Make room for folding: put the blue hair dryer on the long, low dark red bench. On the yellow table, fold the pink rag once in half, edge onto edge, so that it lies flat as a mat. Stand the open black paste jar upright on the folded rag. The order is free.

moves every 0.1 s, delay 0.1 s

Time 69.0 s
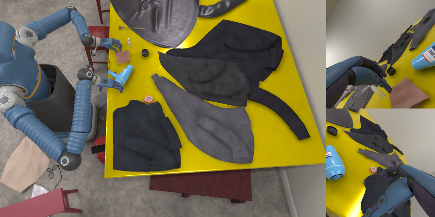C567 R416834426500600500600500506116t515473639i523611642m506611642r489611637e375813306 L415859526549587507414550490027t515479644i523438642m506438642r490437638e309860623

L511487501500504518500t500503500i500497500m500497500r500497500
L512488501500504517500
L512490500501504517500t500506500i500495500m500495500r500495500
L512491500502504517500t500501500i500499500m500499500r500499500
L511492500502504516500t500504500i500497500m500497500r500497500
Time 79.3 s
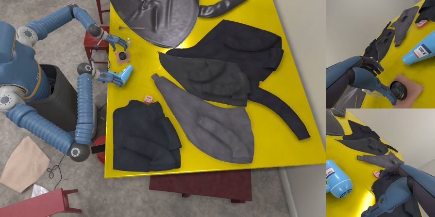C567 R416840446513598513598489484105t515482642i523602642m506603642r490602637e387820325 L418854527523597498403523508078t515505642i523413642m506412642r489412638e316851624

R499519544507513491500t500507502i500495500m500496500e522516548 L492444499500508499500
R500521544507512491500t500493498i500502499m500499500e521502547 L490445499499510499500
R502524541506510491500e517501544 L488445500499511500500
R505527536505508492500i500503500m500501500e512514541 L488446500499512500500
R507526527504506494500e507519533 L488446499499513499500
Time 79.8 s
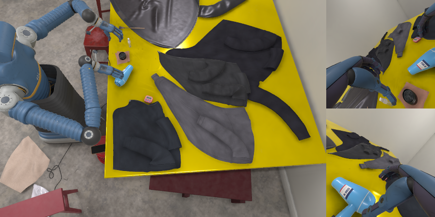C567 R418852470532592520590477462102t515483642i523600642m506600642r490602637e397825349 L413825527522597494406523524078t515505642i523413642m506412642r489412638e321839625

R507525517502504496500e504517521 L488452498500513500500
R505517508 L489459499500511500500
R502506503 L491468499499509500500
L494480499499506500500
L497491499
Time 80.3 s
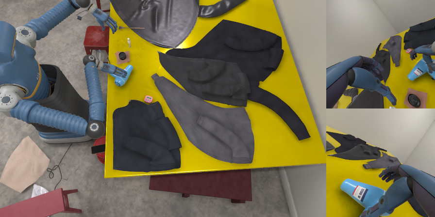C567 R421861478538590521586474457104t515482641i523601642m506601642r490602637e398829355 L408804527521597488413524543078t515505642i523413642m506412642r489412638e325833625

L499497499
hold
hold
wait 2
R499497498
R498496498 L499499498
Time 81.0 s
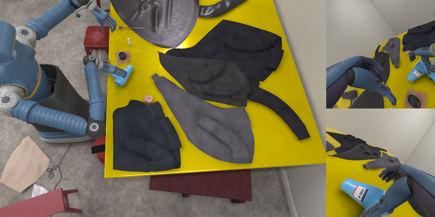C567 R421861477538590521586474457104t515482641i523601642m506601642r490602637e398829355 L408803527521597488413524544078t515505642i523413642m506412642r489412638e325833625

hold
R499498499
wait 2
R503506501
R508516503t500501500m500499500r500499500
R512525505t500503501i500499500r500498500e499512504
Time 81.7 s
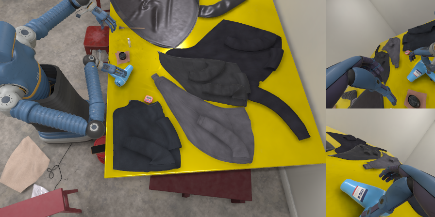C567 R422863478538590521586474457104t515482641i523601642m506601642r490602637e398831355 L408804527521597488413524544078t515505642i523413642m506412642r489412638e325833625

R513530507t500501500i500500499r500499500e499513506
R511527506t500503500i500497500m500497500r500497500e498515506
R508521505t500506501i500496500r500497500e498513505
R505512503t500499500i500498501m500499500r500499500e499508503
Rt500501500i500498500m500499500r500499500e500504502
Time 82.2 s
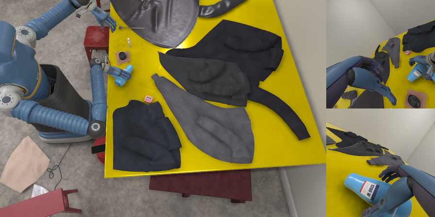C567 R428877481537590521586474457096t515487642i523598642m506598642r490598637e397837357 L408804527521597488413524544078t515505642i523413642m506412642r489412638e325833625

Rt500510501i500494500m500496500
R499498499t500500499i500499500m500499500
Ri500499500r500499500
Rt500496500i500498500m500497500r500496500
Rt500502502i500495500m500495500r500495500
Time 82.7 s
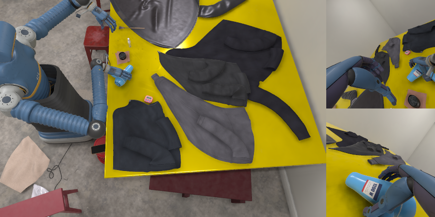C567 R428878481538590521586474457094t515486641i523595642m506596642r490598637e397837357 L408804527521597488413524544078t515505642i523413642m506412642r489412638e325833625

Rt500507500i500495500m500495500r500495500
Ri500495500m500495500r500495500
Ri500495500m500495500r500495500
Ri500495500m500495500r500495500
Ri500495500m500495500r500495500
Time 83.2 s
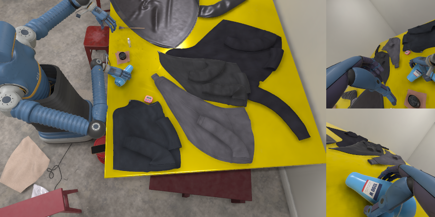C567 R428878481538590521586474457082t515490644i523587642m506588642r490589637e397837357 L408804527521597488413524544078t515505642i523413642m506412642r489412638e325833625

Rt500501499i500495500m500495500r500495500
Rt500499501i500499500m500499500r499500500
Rt500510503i500496499m500498499r500499500
Rt500523505i499491499m500496499r500498500
Rt501534505i499483497m500492498r500496500
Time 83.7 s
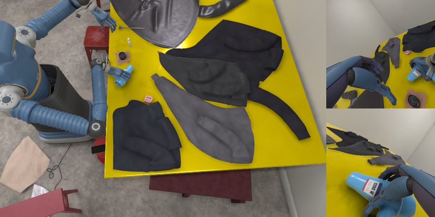C567 R428878481538590521586474457079t515490642i523583642m506585642r489587637e397837357 L408804527521597488413524544078t515505642i523413642m506412642r489412638e325833625

Rt500530504i499482497m500490498r500495499
Ri499481497m500489498r500494499
R499491499t500526503m500488498
R498480499500499500500
R494466500501497499500e503483498
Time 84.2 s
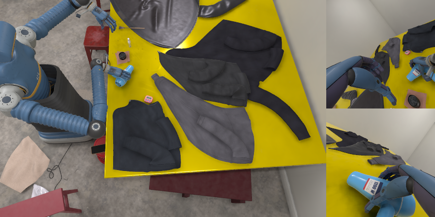C567 R428876481538590521586474457073t515496643i523583642m506586642r489588638e397836357 L408804527521597488413524544078t515505642i523413642m506412642r489412638e325833625

R488454501501493498500e503476496
R480454503501489496500e502477492
R474461504501485495500e500481488
R471474504502483495500e497488485
R471485505502482495500e496494483
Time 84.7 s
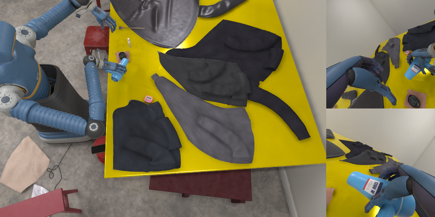C567 R419856484539587530591469473073t515496644i523583642m506586642r489588638e398825351 L408804527521597488413524544078t515505642i523413642m506412642r489412638e325833625

R470494505502481495500t500525504e494501482
R471498505503482495500e494504481
R471500505504482496500e492507481
R471502504504482496500e491508480
R471503504504481496500e490508480
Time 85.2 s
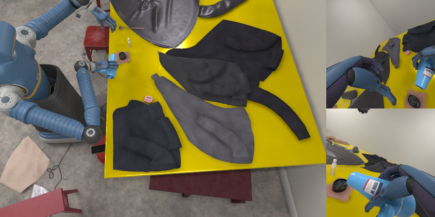C567 R404855488534582547592461503071t514498645i523582642m506585642r489587638e394826342 L408804527521597488413524544078t515505642i523413642m506412642r489412638e325833625

R472505504504481496500t501523502r501493499e490509479
R472506505504482497500e490512482
R473505505504482497500e490512482
R473506505505481497500e488513482
R473508505505481498500t502525503i498483497m500491498r500494499e489512482
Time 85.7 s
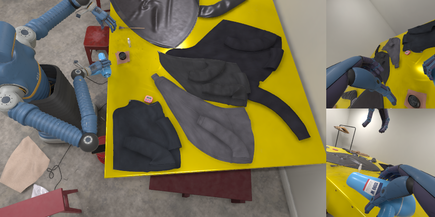C567 R388858492521576562583453530073t514495643i523582642m506585642r489587638e389832332 L408804527521597488413524544078t515505642i523413642m506412642r489412638e325833625

R473507505505482498500e490511485
R474508504505482498500e490512486
R473509503505481498500e489514486
R473511500506482499500e487515485
R472513495506482499500
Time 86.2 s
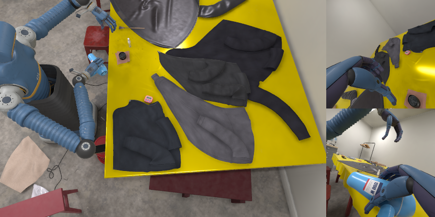C567 R373863495501569572567445551074t515495643i522582642m505585643r489587638e383838324 L408804527521597488413524544078t515505642i523413642m506412642r489412638e325833625

R471516489506481500500
R471522478505483501500
R472526467505485501500
R476527459504489501500
R480527455503493501500
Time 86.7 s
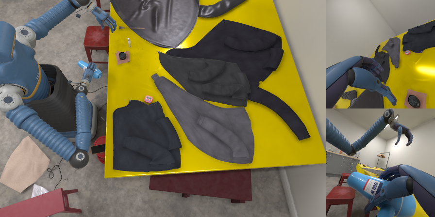C567 R357874485479561576549439562074t515494643i522582642m505585643r489587638e366851306 L408804527521597488413524544078t515505642i523413642m506412642r489412638e324833625

R485526452502496502500
R488525450 L499498499
R491524449500501502500
R493523449499503502500t501525504i499483497
R495522449499504502500
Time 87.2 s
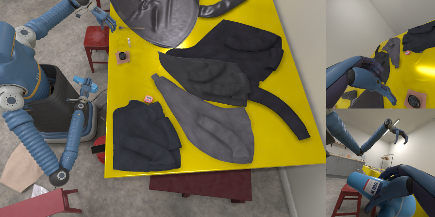C567 R350888459475559577549439562074t515494643i522582642m505585643r489587638e334856282 L408803527521597488413524544078t515505642i523413642m506412642r489412638e324833625

R496521450499505501500
R497520450499506501500e442489472
R498519451499506502500e450481475
R499519450499507502500e455474478
R499519449498507502500e461468481
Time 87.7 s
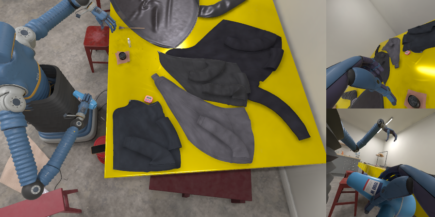C567 R349899432481559579557441558074t515495643i522582642m505585643r489587638e303849267 L408803526521597488413524544078t515505642i523413642m506412642r489412638e325833625

R500519449498508502500e468465484
R500519450498509501500e474465487
R501518451498509501500t500523503r500494500
R502517452498508502500
R501514457498508502500
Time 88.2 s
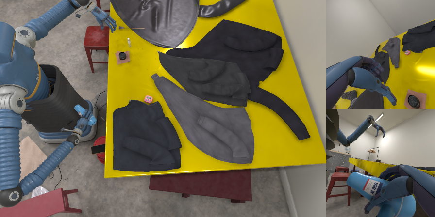C567 R350911405492561579567445549074t514494643i522582642m505585643r489587638e289829260 L408803526521597488413524544078t515505642i523413642m506412642r489412638e325833625

R501511466499507501500
R500507478499504501500
R500502490
hold
hold
